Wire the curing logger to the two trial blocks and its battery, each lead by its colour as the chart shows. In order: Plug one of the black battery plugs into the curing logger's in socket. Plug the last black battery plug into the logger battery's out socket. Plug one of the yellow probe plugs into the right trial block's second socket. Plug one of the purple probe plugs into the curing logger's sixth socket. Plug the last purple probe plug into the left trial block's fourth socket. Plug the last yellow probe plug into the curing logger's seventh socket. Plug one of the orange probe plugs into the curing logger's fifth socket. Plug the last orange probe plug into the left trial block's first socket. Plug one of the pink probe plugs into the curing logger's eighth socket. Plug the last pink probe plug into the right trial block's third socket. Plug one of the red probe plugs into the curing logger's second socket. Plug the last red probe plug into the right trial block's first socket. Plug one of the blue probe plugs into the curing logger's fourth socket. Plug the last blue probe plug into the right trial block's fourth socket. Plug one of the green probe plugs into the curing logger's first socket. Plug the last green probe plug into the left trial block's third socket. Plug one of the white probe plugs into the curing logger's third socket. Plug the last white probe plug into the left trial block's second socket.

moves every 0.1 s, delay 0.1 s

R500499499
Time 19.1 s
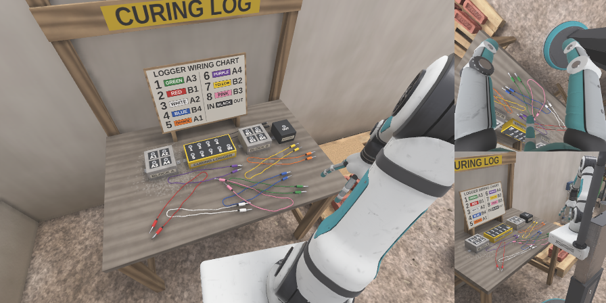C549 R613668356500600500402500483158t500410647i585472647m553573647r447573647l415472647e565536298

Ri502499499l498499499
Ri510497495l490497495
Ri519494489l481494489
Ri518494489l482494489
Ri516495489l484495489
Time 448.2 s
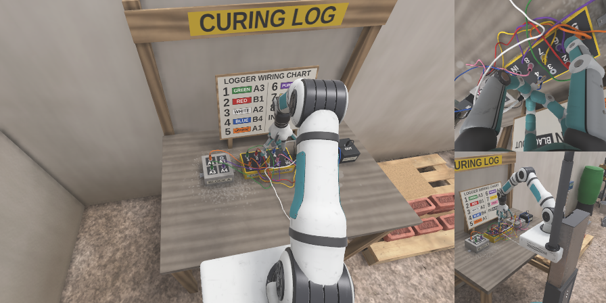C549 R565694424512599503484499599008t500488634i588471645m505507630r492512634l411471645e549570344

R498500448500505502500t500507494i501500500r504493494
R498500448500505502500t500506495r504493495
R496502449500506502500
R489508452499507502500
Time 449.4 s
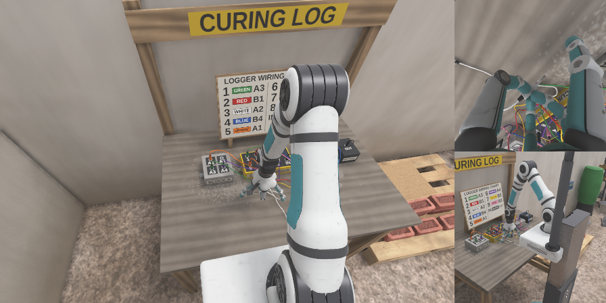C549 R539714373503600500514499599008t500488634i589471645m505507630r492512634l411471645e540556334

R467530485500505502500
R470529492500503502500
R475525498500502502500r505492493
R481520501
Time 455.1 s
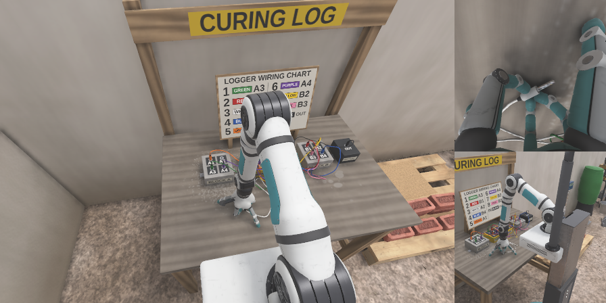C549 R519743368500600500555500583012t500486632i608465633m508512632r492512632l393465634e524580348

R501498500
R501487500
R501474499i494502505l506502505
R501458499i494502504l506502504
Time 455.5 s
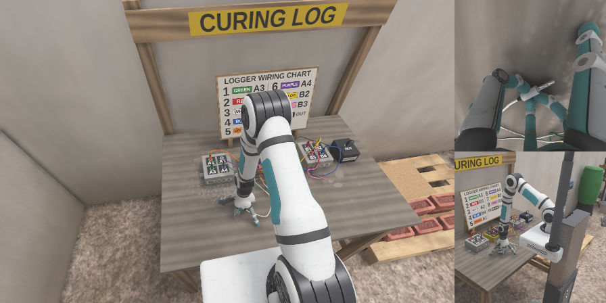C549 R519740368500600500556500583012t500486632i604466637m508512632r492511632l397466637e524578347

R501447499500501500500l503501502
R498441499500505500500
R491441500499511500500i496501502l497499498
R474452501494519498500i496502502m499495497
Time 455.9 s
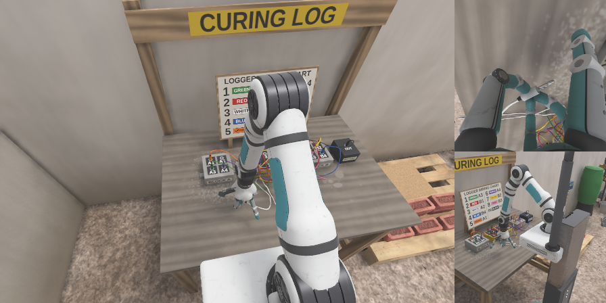C549 R519719368500600500558500581012t500486632i598468641m508512632r492511632l404469643e526560336

R456467503488524495500i496502502
R448482504483524492500i496502502
R449494504481523490500i496501502r501495497
R455501506481520490500
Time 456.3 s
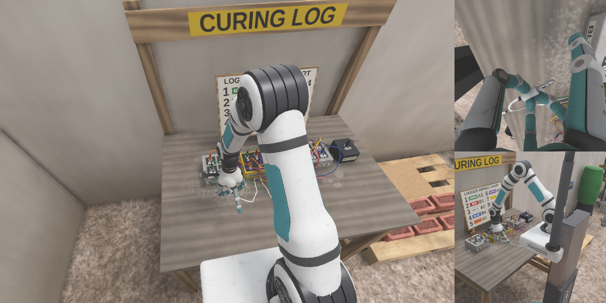C549 R502704369505599484581505559012t500486632i593470643m508512632r493511632l402468642e519555329

R462505509483517491500
R471510513486513491500
R479515518489510492500
R486520522492508494500
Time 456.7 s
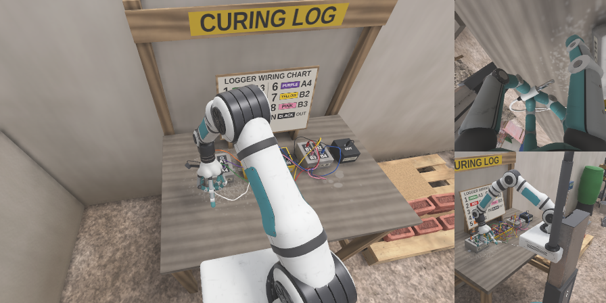C549 R486706373512590458594503534012t500486632i591471645m508512632r493511632l402468642e508573338

R493524524494506496500
R497524522
R498522518
R498519511
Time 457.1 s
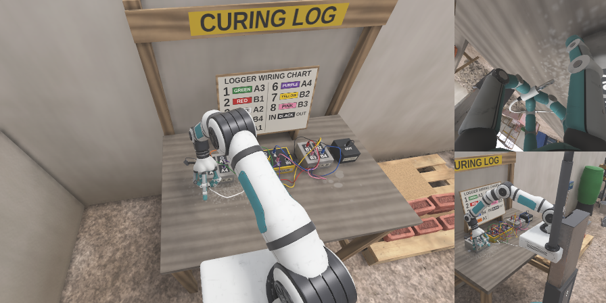C549 R481716382514584448597499526012t500486632i590471645m508512632r493511632l402468642e505594346

R499516506
R499507506503500501500
R499498508506500502500
R499492508509500503500
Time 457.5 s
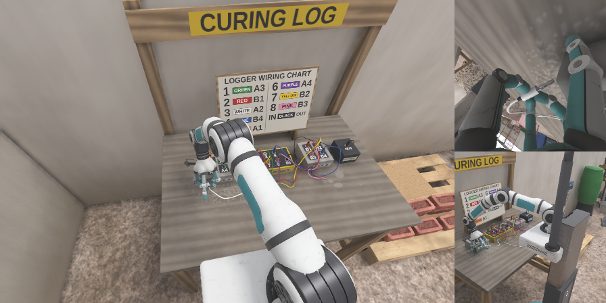C549 R480722386514585449597500526012t500486632i590471645m508512632r493511632l402468642e505602348

R500491506512500503500
R499490507515500504500
R499491507516500505500
R499492506516500505500t500507495i499500500r500495498
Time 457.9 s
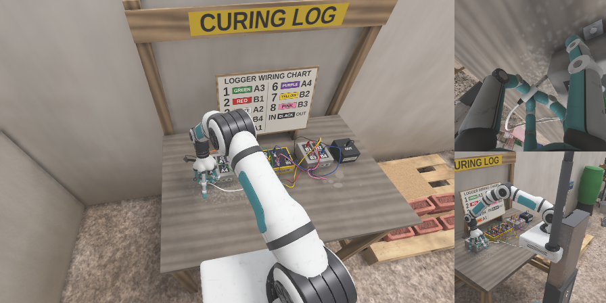C549 R479720391510593465597500526012t500486632i590471645m508512632r493511632l402468642e505591346

R499493506515500504500
R500495505512500503500m499497499r502494497
R500495504509500502500t500505496m498499499
R500487502506500501500
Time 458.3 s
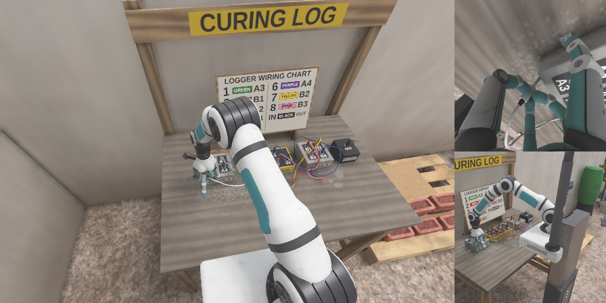C549 R478717394504599485597500526010t500487632i589471645m508508630r491511632l402468642e506580342

R501478500502499501500t500505496m498499499
R502468499500496500500
R506463499500492500500
R518466506501488500500t500506496
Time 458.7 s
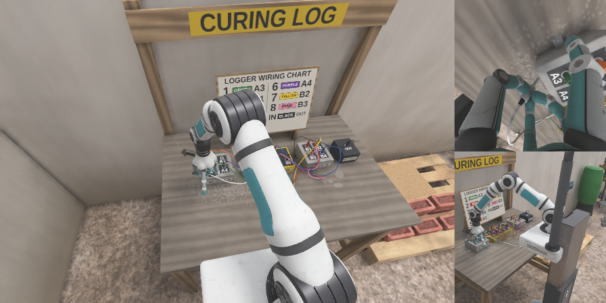C549 R478709395503600491596500528009t500487632i589471645m506508629r491511633l402468642e508572338

R532474515501484500500r504494495
R541486520500482499500m498499499
R545495523500480499500t500506495
R546500524500479499500
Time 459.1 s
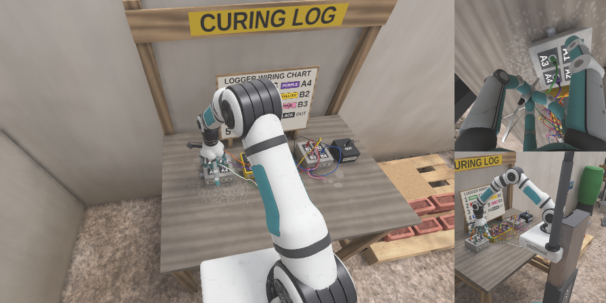C549 R490698401505600493587499549009t500488632i589471645m506508629r491511633l402468642e515565337

R546499523501478498500
R546499523501477498500
R547499523500476498500
R547499523500475498500
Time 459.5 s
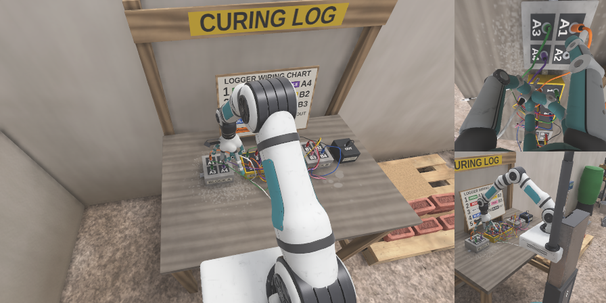C549 R507698410509600495569497572009t500488632i589471645m506508629r491511633l402468642e523567340

R546499524500475498500
R546499524499476497500
R546499523499477497500
R546499523499478498500
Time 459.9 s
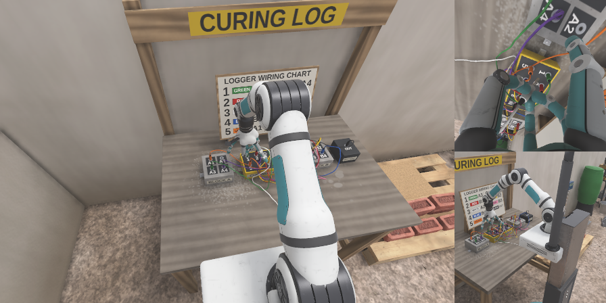C549 R530698422513599498534497594009t500488632i589471645m506508629r491511633l402468642e532571345

R546499523499479498500
R546500523499480497500
R544504522499482497500
R533517516500485498500
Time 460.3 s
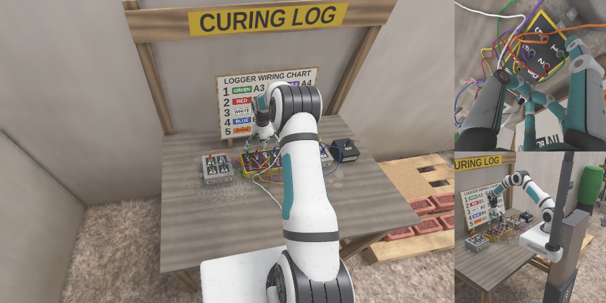C549 R549698432516599501503499600009t500488632i589471645m506508629r491511633l402468642e541577348

R520530509500488498500
R508531504500492498500
R502525500500496499500
R499514499
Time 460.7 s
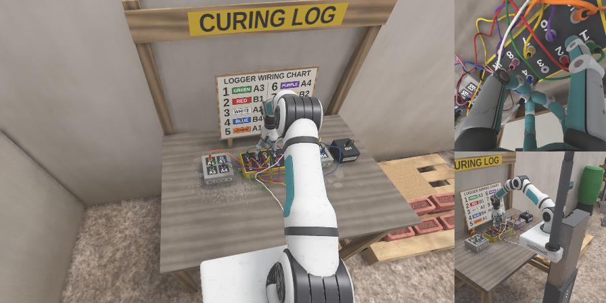C549 R559709438519598503484500599009t500488632i589471645m506508629r491511633l402468641e545587353

R500506498
hold
hold
hold
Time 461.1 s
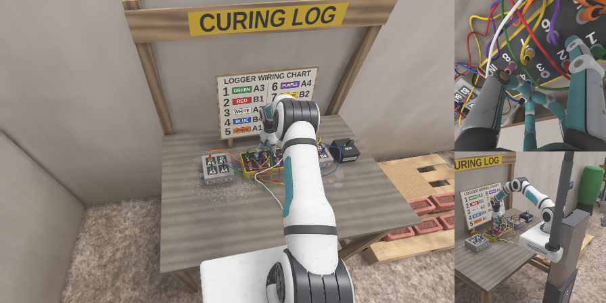C549 R560713438519598503483500599009t500488632i589471645m506508629r491511633l402468641e545590354

hold
R500499499
R499499499
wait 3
R495507501500499501500
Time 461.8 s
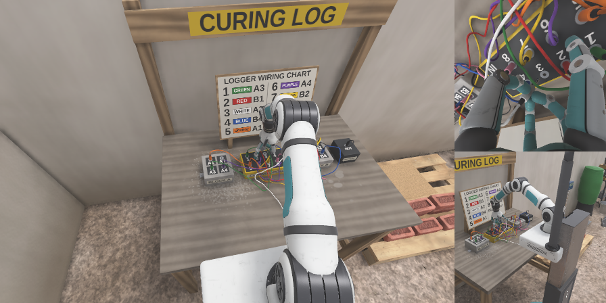C549 R559713438519598503483500599009t500488632i589471645m506508629r491511633l402468641e545590354

R490514503500499503500
R492513503500500502500
R499508503
R502505502
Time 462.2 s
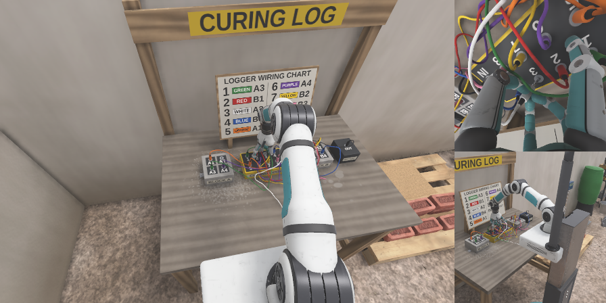C549 R556718439516599503482500598009t500488632i589471645m506508629r491511633l402468641e544594355

R502505501
R499502501
R497501500
R494502500500500501500
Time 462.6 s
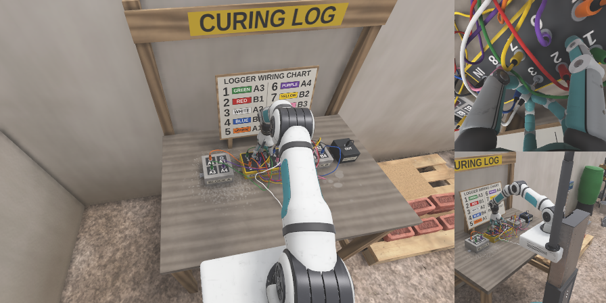C549 R557720440517599503483500598009t500487632i589471645m506508629r491511633l402468641e544597356

R492502500500500502500
R492503501500500503500
R493503501499500504500
R495502500
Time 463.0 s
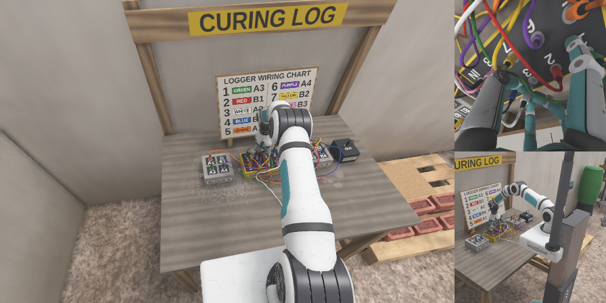C549 R554720441515599503483500598009t500487632i589471645m505508629r492512632l402468641e543598356

R498501499
Rr504493496
hold
hold
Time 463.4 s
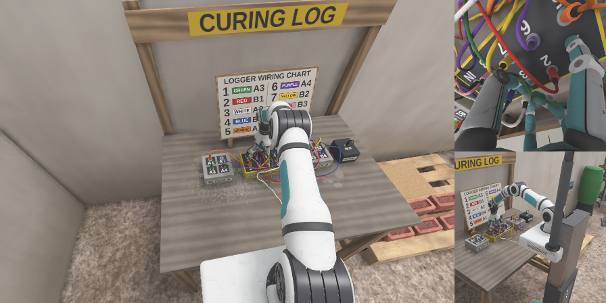C549 R553721441512599502483500598009t500487632i589471645m505508629r492512633l402468641e543599356

hold
R499502499500500502500
R500505499500500504500t500510493i502500500m497496497r506491493l497499498
R500506499500500505500t500513489i501500500m495493494r508488489
R501505499499500505500
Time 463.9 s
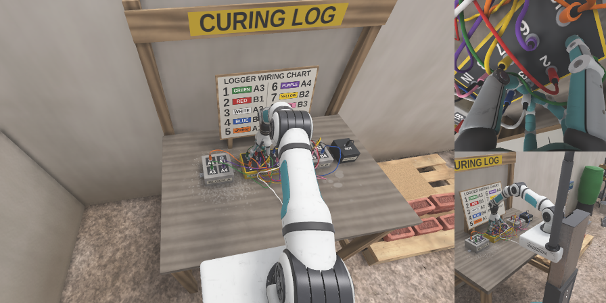C549 R553722441509600502482500598008t500487632i591471645m505508629r492512633l401468641e544600357

Rt500509492i505498497m498497497r506491492l496499497
R502502498500500502500t500501497i513496492m502503501r501498497l496499497
R502495498500500503500t500495500i513496492m505507503r498502500l490497492
R503487498500500504500t500494501i513496491m506508504r497503501l490497492
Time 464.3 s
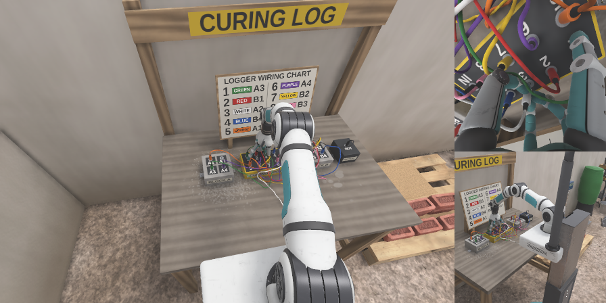C549 R553722441505600501482500598009t500487632i596469642m506507629r492512632l398467639e546601357

R502482498500500503500t500494502i512496491m504506503r496503501l491497492
R501482498500500503500t500496501r498502500l496498496
R500489499t500497501i505498495l497499497
hold
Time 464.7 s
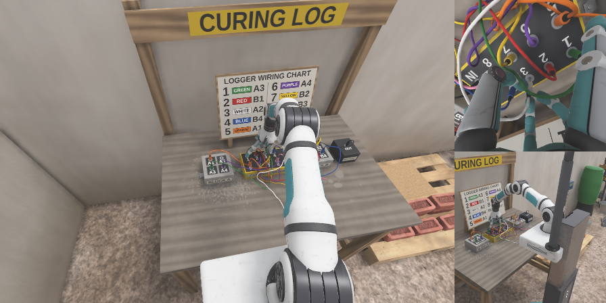C549 R553716441501600500482500598022t500481633i611464631m511515632r489515633l389464631e547596355

R500499499l497499497
Rt500502500m499499500r501499500l498499498
Rt500506499m497496500r503496500
hold
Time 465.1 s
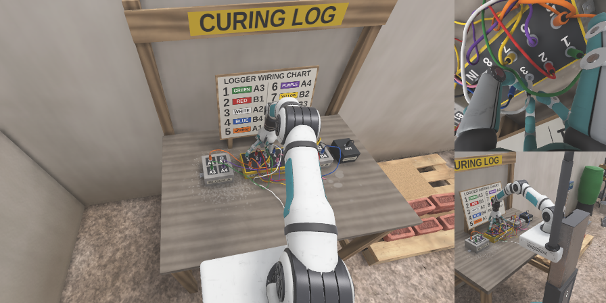C549 R553715441500600500482500598023t500480633i612463629m511515633r489515632l389464631e547596355

Rt500505500m497496500r503496500
Rt500505500m497496500r503496500
Rt500505500m497496500r503496500
Rt500505500m497496500r503496500
